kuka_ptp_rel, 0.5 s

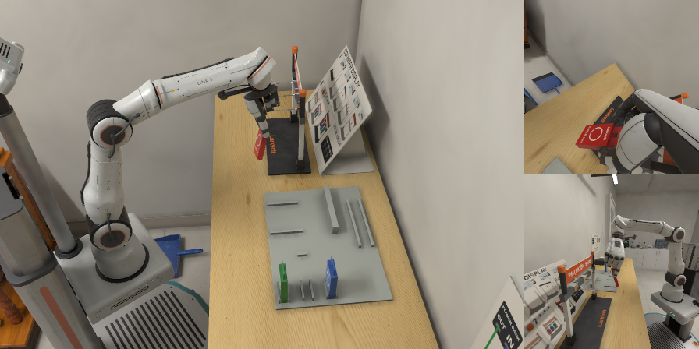R joints 13 8 80 -127 -95 123, 600 -49 210, 9 -24 -97, 40 90 -19, 33, tips 21 30 176, 21 104 178, 9 64 89, -15 61 79, -31 59 72. Torso joints 348. Base. Camera -112 -1056 1168, 42 60 -68, 80 -60 -3

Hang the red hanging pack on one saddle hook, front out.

PTP_REL {A1 -12.07, A2 2.22, A3 -2.67, A4 -9.23, A5 14.93, A6 7.08}
GRIP(17.6)
